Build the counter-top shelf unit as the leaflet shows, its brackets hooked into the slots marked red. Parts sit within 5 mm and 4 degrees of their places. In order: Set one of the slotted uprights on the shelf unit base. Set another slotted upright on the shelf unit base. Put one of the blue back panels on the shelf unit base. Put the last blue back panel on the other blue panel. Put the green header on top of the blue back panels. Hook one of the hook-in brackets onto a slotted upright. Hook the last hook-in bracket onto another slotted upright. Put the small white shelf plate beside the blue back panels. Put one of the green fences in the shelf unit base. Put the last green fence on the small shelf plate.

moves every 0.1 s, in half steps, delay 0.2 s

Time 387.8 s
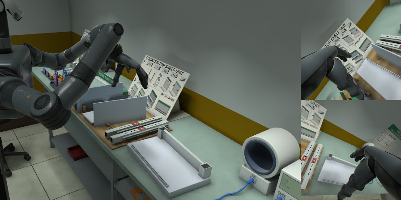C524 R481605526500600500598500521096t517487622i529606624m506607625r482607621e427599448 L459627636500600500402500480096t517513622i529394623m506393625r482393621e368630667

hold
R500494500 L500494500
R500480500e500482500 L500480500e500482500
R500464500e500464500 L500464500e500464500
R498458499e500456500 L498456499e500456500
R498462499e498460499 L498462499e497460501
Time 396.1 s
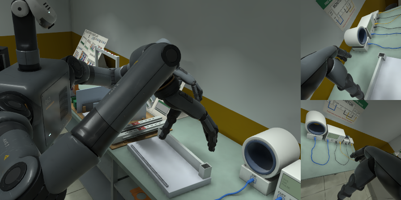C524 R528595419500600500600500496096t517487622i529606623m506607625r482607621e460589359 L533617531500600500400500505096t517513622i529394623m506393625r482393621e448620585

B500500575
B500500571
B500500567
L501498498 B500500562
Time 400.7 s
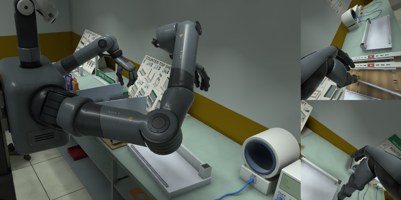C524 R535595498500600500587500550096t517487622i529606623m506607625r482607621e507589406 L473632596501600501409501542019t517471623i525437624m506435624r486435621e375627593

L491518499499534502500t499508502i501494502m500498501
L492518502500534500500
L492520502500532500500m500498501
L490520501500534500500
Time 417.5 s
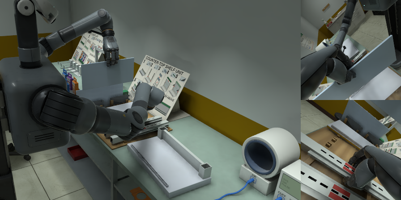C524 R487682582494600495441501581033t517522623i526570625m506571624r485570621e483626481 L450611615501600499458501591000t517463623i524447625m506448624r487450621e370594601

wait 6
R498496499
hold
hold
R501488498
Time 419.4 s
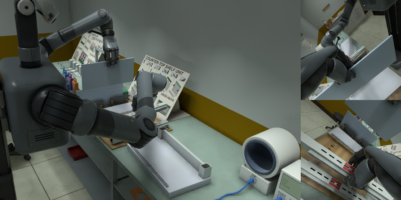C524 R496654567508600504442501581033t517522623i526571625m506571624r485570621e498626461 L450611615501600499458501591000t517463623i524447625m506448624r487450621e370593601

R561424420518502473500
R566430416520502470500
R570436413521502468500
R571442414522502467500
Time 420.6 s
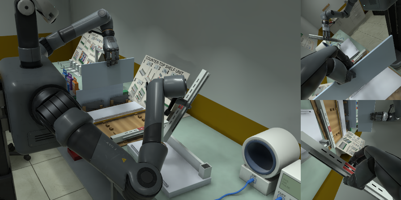C524 R543619511573550546446502584032t518522623i526571625m506571624r485570621e490629396 L450611615501600499458501591000t517463623i524447625m506448624r487450621e370594601

R547510405524504459500
R535516421521502464500e426510449
R525514443515502474500e447508468
R515508463510502483500e467502481
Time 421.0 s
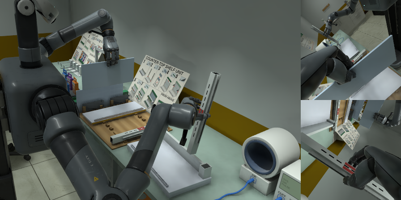C524 R554620492584520550448502586033t518522623i526571625m506571624r485570621e471632380 L450611615501600499458501591000t517463623i524447625m506448624r487450621e370593601

R507502481503502490500
R501500494
hold
hold
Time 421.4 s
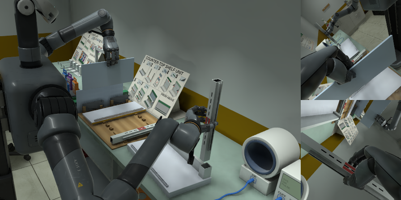C524 R557622485586507550450503586033t518522623i526571625m506571624r485570621e467632377 L450611615501600499458501591000t517463623i524447625m506448624r487450621e370593601

hold
hold
R497498501 Lt504469485i498523488
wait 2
R498498499
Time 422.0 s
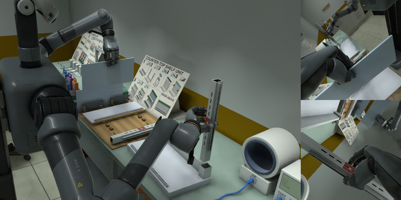C524 R556622485586508550450503586033t518522623i526571625m506571624r485570621e467632377 L450611615501600500458501591000t517463623i524447625m506448624r487450621e370593601

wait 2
R503504499t501535487r500495499
R507512500497500501500
R510516499
R510516499497502501500
R505514499
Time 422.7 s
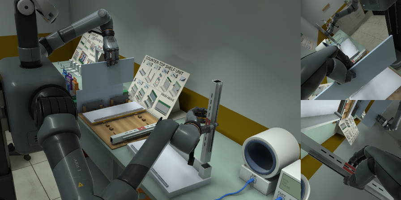C524 R558625485586509550450504586033t516522623i526571625m506571625r485571621e468632378 L450611615501600500458501591000t517463623i524447625m506448624r487450621e370593601

R500510500
R498504499
hold
hold
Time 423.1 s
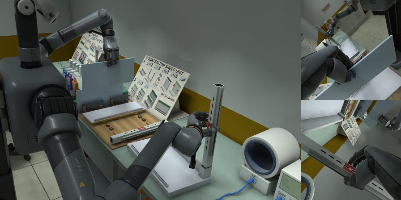C524 R559627485587510549450505587033t516522623i526571625m506571625r485571621e468633378 L450611615501600500458501591000t517463623i524447625m506448624r487450621e370593601

R498498499
hold
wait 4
R498498499503500499500
hold
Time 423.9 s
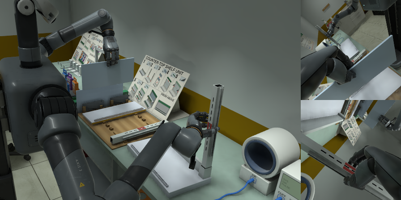C524 R559628485587510549450505587033t516522623i526571625m506571625r485571621e468633378 L450611615501600500458501591000t517463623i524447625m506448624r487450621e370593601

R498496499503498499500t504535487m500490497
hold
R498498499503500499500
hold
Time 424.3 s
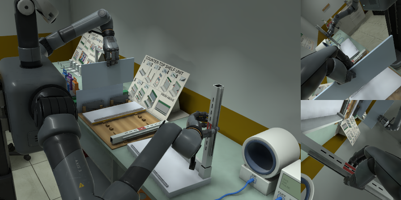C524 R559627485586508550450503586033t517522623i526571625m506571625r485571621e467633378 L450611615501600500458501591000t517463623i524447625m506448624r487450621e370593601

hold
hold
hold
hold
hold
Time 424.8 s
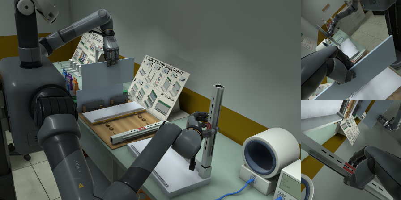C524 R559627485586508550450502586033t517522623i526571625m506571625r485571621e467634379 L450611615501600500458501591000t517463623i524447625m506448624r487450621e370593601

hold
R498500499498500499500
R498502499
R498506499
R498508499
R498510499
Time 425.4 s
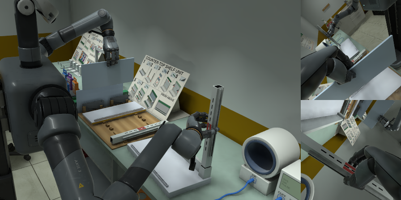C524 R558628485586508550450503586033t517522623i526571625m506571625r485571621e467634378 L450611615501600500458501591000t517463623i524447625m506448624r487450621e370593601

R498510499
R498510499
R498510499
R498508499
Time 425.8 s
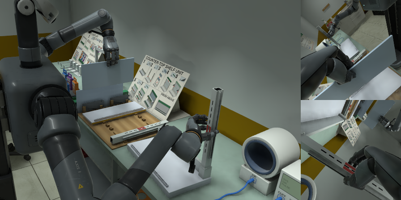C524 R558631485586508550450503586033t517522623i526571625m506571625r485571621e466635379 L450611615501600500458501591000t517463623i524447625m506448624r487450621e370593601

R498508499499500502500
R498510499
R500510500
R500508500
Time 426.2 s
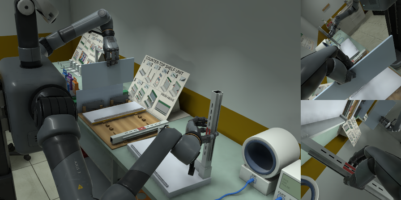C524 R558634485586509550450503586033t517522623i526571625m506571625r485571621e466635379 L450611615501600500458501591000t517463623i524447625m506448624r487450621e370593601

R498508499
R498508499
R499508497
R499508497
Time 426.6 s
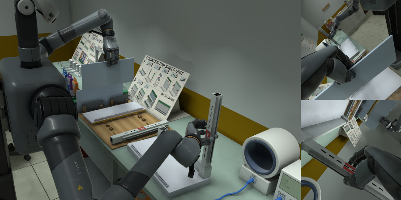C524 R558636485586509550450503586033t517522623i526571625m506571625r485571621e465636379 L450611615501600500458501591000t517463623i524447625m506448624r487450621e370593601

R498510499
R498510499
R498508499
R498508499
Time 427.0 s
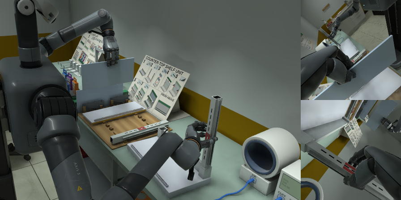C524 R558639485586509550450503586033t517522623i526571625m506571625r485571621e464637380 L450611615501600500458501591000t517463623i524447625m506448624r487450621e370593601

R498510499
R498510499
hold
R500500500
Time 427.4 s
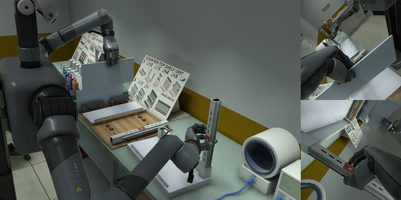C524 R558641485586509550450503586033t517522623i526571625m506571625r485571621e464638380 L450611615501600500458501591000t517463623i524447625m506448624r487450621e370593601

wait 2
R498502499t503531490i499480494m500491498r500494498
Rt501515497i500491498m500496499r500497499
Rt500499500i500501500m500501500r500501500
hold
Rt500499500i500502500m500502500r500502500
R501500498t500499500i500502500m500502500r500502500
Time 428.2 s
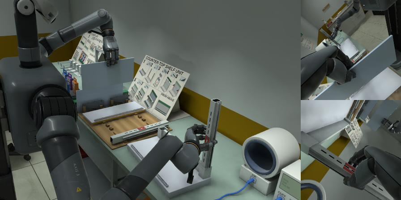C524 R558641485586509550450503586036t517520624i526572625m506572625r485572621e464639381 L450611615501600500458501591000t517463623i524447625m506448624r487450621e370593601

Rt500497500i500504500m500504500r500504500
Rt500492500i501508500m500509500r499509500
Rt500494500i501506500m500507500r499506500
Ri500503499m500503500
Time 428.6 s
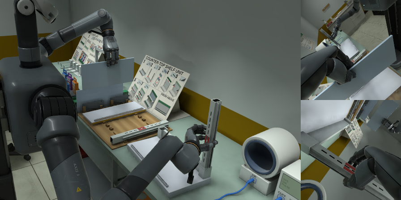C524 R558641485586509550450503586042t516518624i526576625m506576625r485575621e464639381 L450611615501600500458501591000t517463623i524447625m506448624r487450621e370593601

Rt501500500
Rt500501500
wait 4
R501500498
hold
hold
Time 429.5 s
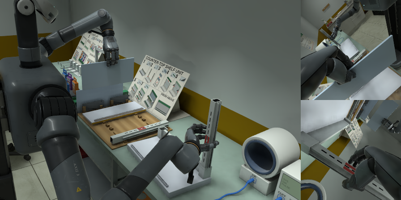C524 R558641485586509550450503586050t517514624i527580624m506580625r484580621e464639381 L450611615501600500458501591000t517463623i524447625m506448624r487450621e370593601

R491498495
R483496490
R471496483
R457496482 Lt503469486m500504499
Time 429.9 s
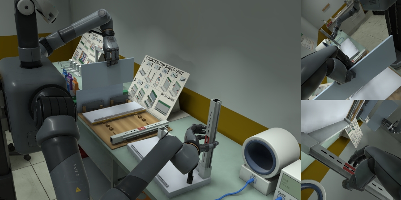C524 R557641484586509550450503586050t517514624i527580624m506580625r484580621e462638379 L450611615501600499458501591000t517463623i524447625m506448624r487450621e370593601

R439502494496500507500
R426508512491498515500
R427512541486498524500e489516507
R435516564482498531500e504554544
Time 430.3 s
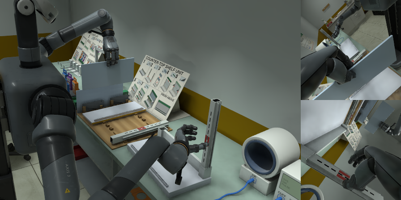C524 R542642484585518550449503586050t516514624i527580624m506580625r484580621e455635374 L450611615501600500458501591000t516463623i524447625m506447625r487450621e370593601

R443516580480500534500
R448516592478500538500t500501500i500499500m500498500r500499500
R453514600477500540500t501504500i500498500r500498500
R457514600477500540500t500501500i500499500m500499500r500499500e585526604
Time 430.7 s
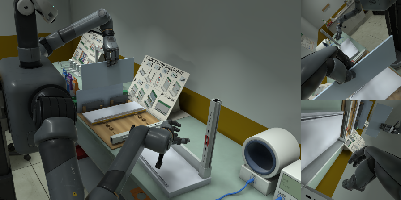C524 R531646500577544546448503585050t516514624i527580624m506580625r484580621e461646387 L450611615501600500458501591000t516463623i524447625m506447625r487450621e370593601

R459516601476498541500t500505500i500498500m500498499r500498500e583514614
R460516604475498543500t500499500i500499500m500499500r500499500e579500621
R461518605476498541500t500499500m500499500e568490624
R461522605476498541500t500499500e554484625
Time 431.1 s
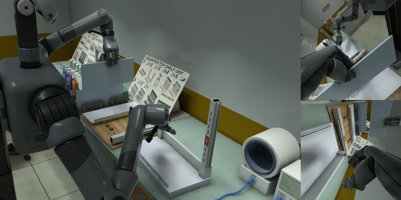C524 R521651523559573535447502584044t517517624i526578624m506578624r485578621e480650412 L450611615501600500458501591000t516463623i524447625m506447625r487450621e370593601

R462526603476498541500e540478626 Lt503469485m500505497
R462530603475498543500e528474626
R459534601475498543500e516470623
R458538598476498541500
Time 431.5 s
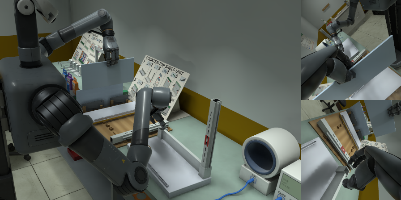C524 R511659549528595516445502583045t517516624i526578624m506578625r485578621e490645439 L450611615501600500458501591000t516463623i524447625m506448624r487450621e370593601

R460540588478498538500e503454602
R463540571480498534500e508444581
R472530551485500526500e509448559
R482520534492500518500e502466540
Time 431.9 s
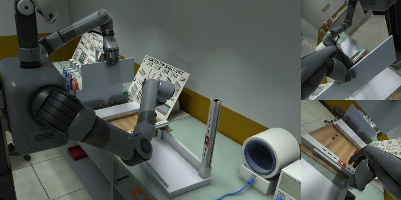C524 R501667565503600500443502582045t517516624i526578624m506578625r485578621e491634463 L450611615501600500458501591000t516463623i524447625m506448624r487450621e370593601

R492512518497500510500
hold
hold
hold
